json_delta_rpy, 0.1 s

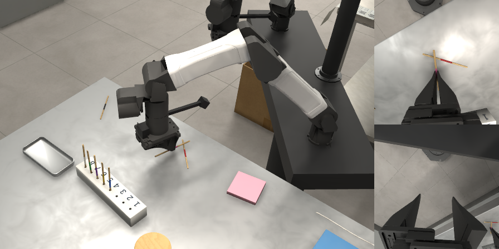R 270 27 106, 4 0 -100, -5 100 0, 75. L 475 344 19, -1 1 -100, -48 87 1, 3. Camera 499 1192 885, -5 -73 -68, -100 4 4

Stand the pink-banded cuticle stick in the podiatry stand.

{"left": {"position": {"x": 3.3, "y": -3.9, "z": 8.4}, "rotation": {"roll": 0.2, "pitch": -0.4, "yaw": 7.4}, "grip": 0.00}}
